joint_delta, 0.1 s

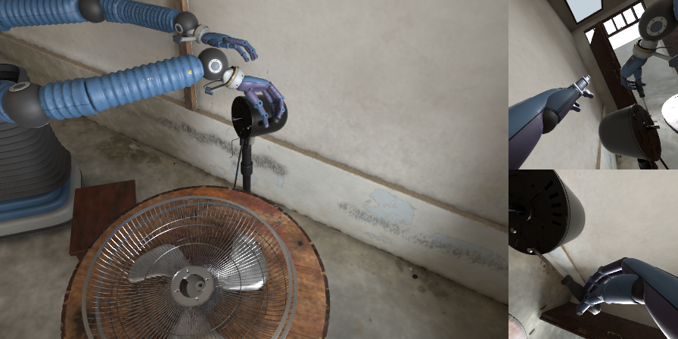R joints 127 46 -104 50 76 -45 -27, 1084 -690 938, 31 -62 -72, 91 42 3, 22, tips 15 23 144, 23 60 143, 6 61 143, -10 59 137. L joints 113 -8 -83 43 87 -20 23, 1034 -393 939, 25 -64 -72, -71 39 -59, 0, tips 62 -120 84, 33 -128 136, -18 -139 134, -20 -125 135. Torso joints 113. Camera 765 -1476 1616, 23 65 -73, 96 -29 5

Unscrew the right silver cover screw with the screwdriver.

R506510493523471507542485t503530497i498483494m500492496r500496499 L500500500500500500500501t500499500i500500500m498503501r502498499
